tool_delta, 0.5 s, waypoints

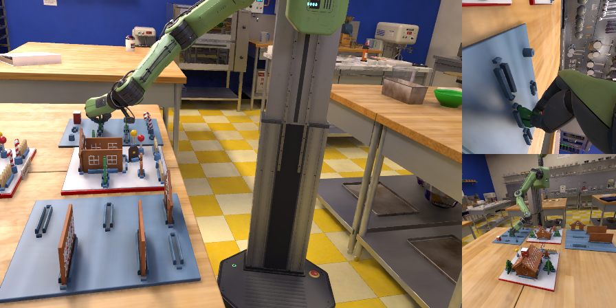R -432 418 1305, -21 63 75, -96 -1 -26, 0, tips 16 36 124, 18 51 126, 6 43 69, -10 40 61. Base. Camera 471, 3 36 93, 100 -8 0

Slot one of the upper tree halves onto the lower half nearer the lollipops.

R502493442481501485500t500511496i501489495m500500495r500501496 B500500500
